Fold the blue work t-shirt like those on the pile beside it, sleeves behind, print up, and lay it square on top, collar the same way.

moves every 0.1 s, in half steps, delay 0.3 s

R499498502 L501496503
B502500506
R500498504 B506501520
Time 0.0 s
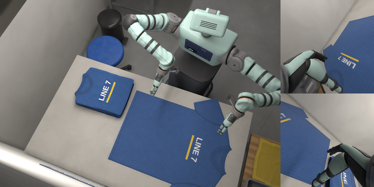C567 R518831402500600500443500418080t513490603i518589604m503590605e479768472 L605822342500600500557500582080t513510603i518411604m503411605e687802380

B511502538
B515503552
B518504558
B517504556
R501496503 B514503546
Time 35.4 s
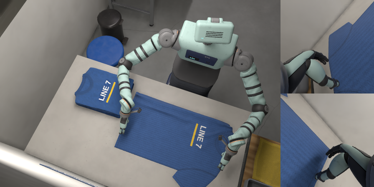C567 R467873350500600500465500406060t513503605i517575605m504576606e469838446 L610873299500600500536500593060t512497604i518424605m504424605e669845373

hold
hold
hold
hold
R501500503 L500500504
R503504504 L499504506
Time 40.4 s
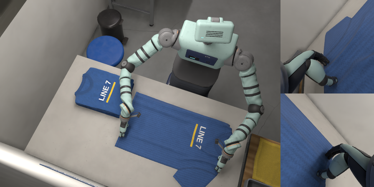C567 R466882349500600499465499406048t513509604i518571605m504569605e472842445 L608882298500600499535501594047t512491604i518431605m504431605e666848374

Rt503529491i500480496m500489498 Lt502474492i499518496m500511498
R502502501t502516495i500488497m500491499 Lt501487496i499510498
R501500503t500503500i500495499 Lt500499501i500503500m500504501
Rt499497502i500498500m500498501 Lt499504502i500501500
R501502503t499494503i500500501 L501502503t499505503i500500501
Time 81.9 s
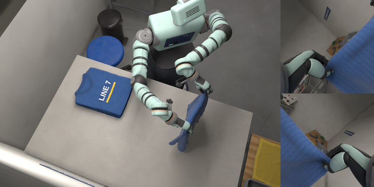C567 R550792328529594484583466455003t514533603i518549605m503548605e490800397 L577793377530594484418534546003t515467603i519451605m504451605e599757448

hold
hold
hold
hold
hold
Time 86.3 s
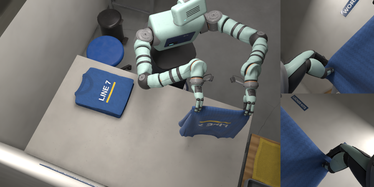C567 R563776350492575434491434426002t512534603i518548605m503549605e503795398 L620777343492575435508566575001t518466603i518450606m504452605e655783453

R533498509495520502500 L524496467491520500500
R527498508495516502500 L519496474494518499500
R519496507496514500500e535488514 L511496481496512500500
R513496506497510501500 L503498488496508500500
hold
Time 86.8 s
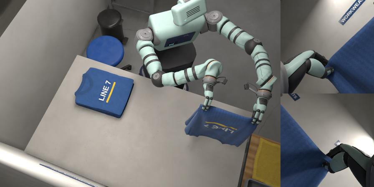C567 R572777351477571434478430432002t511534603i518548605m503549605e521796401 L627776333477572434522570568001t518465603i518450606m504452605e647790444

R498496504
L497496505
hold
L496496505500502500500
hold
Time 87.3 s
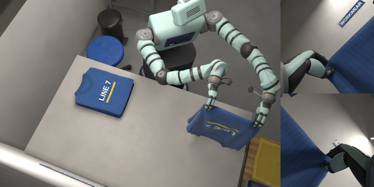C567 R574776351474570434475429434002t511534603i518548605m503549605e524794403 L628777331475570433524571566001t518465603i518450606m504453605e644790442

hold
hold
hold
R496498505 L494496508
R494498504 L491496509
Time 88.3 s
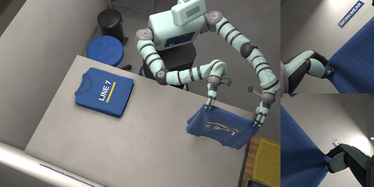C567 R574777351474570434475429434002t511534603i518548605m503549605e524794403 L627776331474570434525571566001t518465603i518450606m504453605e644790442

B500500497
B501500491
B501501484
B501501477
B502501471
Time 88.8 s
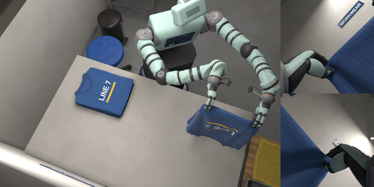C567 R572776351473570434475429434002t511534603i518548605m503549605e523794403 L626776330473570434526571565001t518465603i518450606m504453605e643790441

R496498505499500497500 B503501464
B503502458
B503502452
R496496505 B503502447
Rt506529484 B504502442
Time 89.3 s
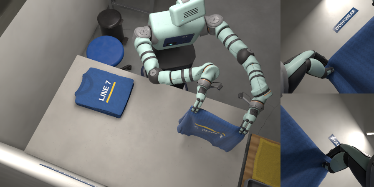C567 R554777347466571438466429438002t511534603i518548605m503549605e511795405 L604777320466570438533571562001t518465603i518450606m504453604e635790428

B504502436
B505502432
B505502429
B505502425
B505502422
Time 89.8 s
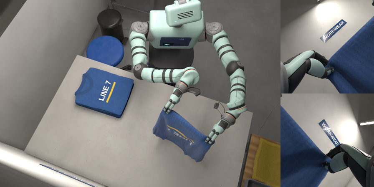C567 R518777348453570447453429448002t511534603i518548605m503549605e489795414 L560776310452570447547571553001t519465603i518451606m504453604e615790408

B505503420
B505503419
B506503417
B506503416
B506503416
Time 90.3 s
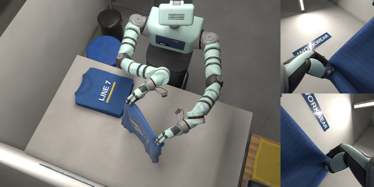C567 R472777361439570463440429464002t511534603i518548605m503549606e465795433 L502776312439570464560571536001t519466603i518451606m504453604e583790389

B505502418
B505502419
Lt498471483 B505503420
B506503423
B505502426
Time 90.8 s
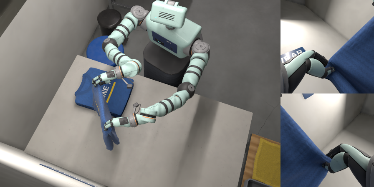C567 R431777388431571484431429485002t510534603i518548605m503549606e446795459 L444777332431570485569571516001t520466603i518451606m504454604e545790381

B505502429
B505502433
B504502437
B503502442
B503502447
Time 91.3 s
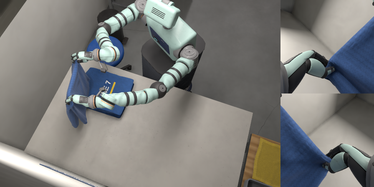C567 R403777422429571504430429504002t510534603i518548605m503549606e437795486 L400777365429570505570571496000t521466603i518451606m504455603e511790383

B503502453
B503502459
B503501465
B502501471
B501501478
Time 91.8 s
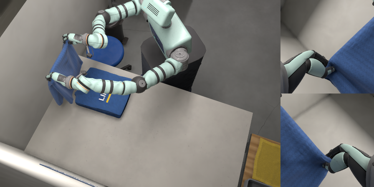C567 R390777450431571518432429518002t509534603i518548605m503549606e436795506 L376776395431570518568571482000t521466603i518451606m504455603e488790391

B501500485
B501500492
hold
hold
hold
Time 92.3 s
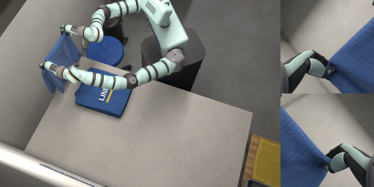C567 R386777461433570523433429523002t509534603i518548605m503549606e436795513 L368776407433570523567571477000t521466603i518451606m504455603e480790395

hold
hold
hold
hold
hold
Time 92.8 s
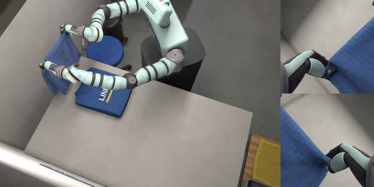C567 R386777461433570523433429523002t509534603i518548605m503549606e436795513 L368776407433570523567571477000t521466603i518451606m504455603e480790395

hold
hold
hold
hold
hold
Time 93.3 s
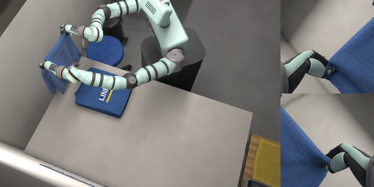C567 R386777461433570523433429523002t509534603i518548605m503549606e436795513 L368776407433570523567571477000t521466603i518451606m504455603e480790395

hold
hold
hold
hold
hold
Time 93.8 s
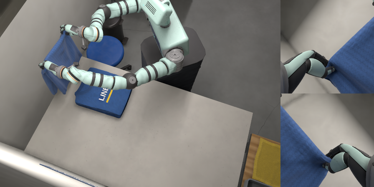C567 R386777461433570523433429523002t509534603i518548605m503549606e436795513 L368776407433570523567571477000t521466603i518451606m504455603e480790395

hold
hold
hold
hold
Re500488504
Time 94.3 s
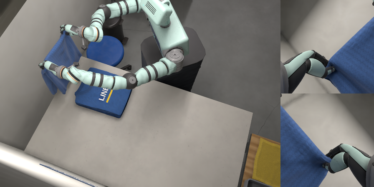C567 R386777461433570523433429523002t509534603i518548605m503549606e436795513 L368776407433570523567571477000t521466603i518451606m504455603e480790395

Re500464518
Re504440524
R505496504e510430525
Re517424521
Re525424516
Re531428510
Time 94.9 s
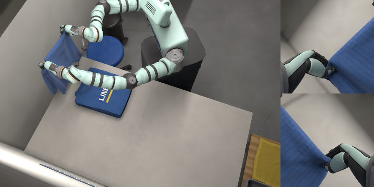C567 R386777461433570523434429523002t509534603i518548605m503549606e437783518 L368776407433570523567571477000t521466603i518451606m504455603e480790395

Re538432500
Re545432494
Re545442488
Re551446482
Re550456477
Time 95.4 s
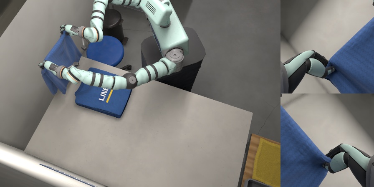C567 R386777461433570523434429523002t509534603i518548605m503549606e447763520 L368777407433570523567571477000t521466603i518451606m504455603e480791395

R501502503 L505504503
R500510500499500497500 L504512502499498497500
R496520498499498497500 L502520501
R496526498499498497500 L503526504497498496500
R501534498498498495500 L505534503
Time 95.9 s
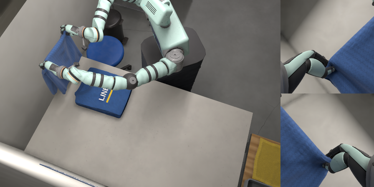C567 R386778461433571523433429523002t509534603i518548605m503549606e456754517 L368778407433571523567571478000t521466603i518451606m504455603e480791394

R504540497498498495500 L506538501497500496500
R510544498 L512544499
R516546499499500497500 L519546498499500497500
R524536496 L526534497499500497500
R529518494499500497500 L531518495499500497500
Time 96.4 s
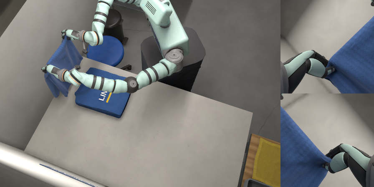C567 R386789459435573521431432523002t509534603i518548605m503549606e454757516 L369789406435573521570568477000t521466603i518451606m504455603e482797390

R535504492497500496500 L538506494500500496500
R542500491498500495500 L544498492
R547498489 L547496489499500497500e533494467
R551498486499500497500 L550496488497502496500e538488467
R553496485497502496500 L554496488498502495500e537494469
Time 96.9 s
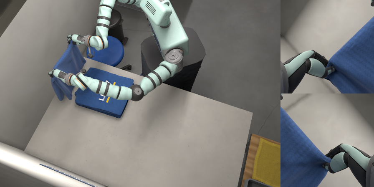C567 R394795457437575520428434523002t509534603i518547605m503549606e456756513 L377795404437575520571566477000t521466603i518451606m504455603e490800380

R553498485498502495500 L554498488498500495500e540498470
R550496488500500496500 L551498486498500495500
R547498489498500495500 L549498490498500495500
R545504490496500494500 L544502492499500493500
R540510490497500492500e524496482 L540510490499502493500
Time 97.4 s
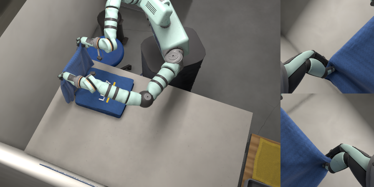C567 R408795452440577520426437524002t509534603i518547605m503549606e463752509 L391795399440578519574563476000t521466603i518451606m504455603e502797370

R537520491497500492500e523498480 L537518491497502492500
R537526493498500490500 L537526493497500492500
R535530492498500490500 L537530493498500490500
R535532492498500490500 L534532494496500489500
R535532492496500489500 L534530494496500489500
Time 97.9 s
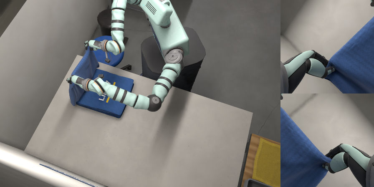C567 R419800449446582517422443525002t509534603i518547605m503549606e470750505 L402800396445582518578558475000t521466603i518451606m504455603e512797365

R534528494496500489500 L534528494496502489500
R534528494496500489500 L534528494496502489500
R532528493496502489500 L533528491496500489500m500507497
R532530493496500489500 L532530493497500488500
R532530493496500489500 L532530493497500488500
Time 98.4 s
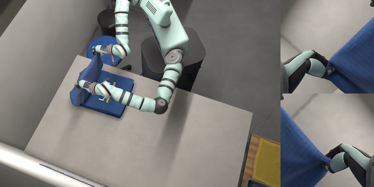C567 R428810446453587515417451527002t510534603i518547605m503549606e472751501 L411809393453587515583549473000t521466603i518452606m504456603e520798362

R529526494496500489500 L529526494496500489500t497470483
R524522496495500491500 L524522496495500491500i498524488
R519518498497500492500 L519516498497500492500
R513512500498500495500 L513510500498500495500
R508504502499500497500e490510498 L508504502499500497500
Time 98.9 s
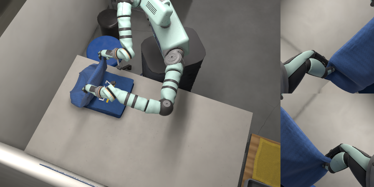C567 R436818443462592512413460528002t510534603i518547605m503549606e473753498 L419818390462592512587540472000t521466603i518452606m503456603e526797360

hold
Lm501507497
hold
hold
hold
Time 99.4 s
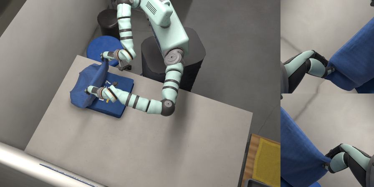C567 R438820443464593512412462529002t510534603i518547605m503549606e472754498 L421820390464593512588538471000t521466603i517452606m503456603e527798360

R501498503 L501496503m500507496
L496498503
hold
R501496503 L500496504
hold
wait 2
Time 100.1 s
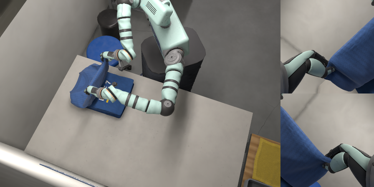C567 R438820443464593512412462529002t510534603i518547605m503549606e472754498 L420820389464593512588538471000t521466603i517452606m503457603e527798360

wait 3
R500496504 L501496503
R498496504 L499496502 B499501500
R496498503 L496496503 B498501500
R496496503 L496496503 B497501499
R494496504 L496496505 B496502499
R491496505 L491496505 B494503499
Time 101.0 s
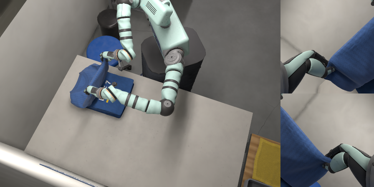C567 R437820443464593512412462529002t510534603i518547605m503549606e472754498 L420820389464593512588538471000t521466603i517452606m503457603e526798360

R489496504 L489496504 B493504499
R488496503 L489494504 B493504499
R485496504 L488494503 B492504499
R482498505 L483496503500498500500 B491504499
R482496505 L482496505e481498507 B491505499
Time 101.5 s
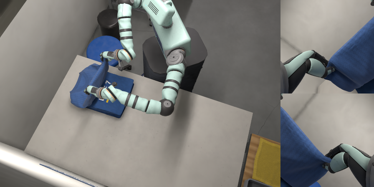C567 R438820443464593512412462529002t510534603i518547605m503549606e474755498 L420820390464593512588538471000t521466603i517452606m503457603e526799360

R480496504498498499500 L482496505 B490506499
R479498503 L480496504 B489506498
R479496503 L479498503 B488506498
R475496506 L476496504 B488506498
R475496506 L478496505 B487507498
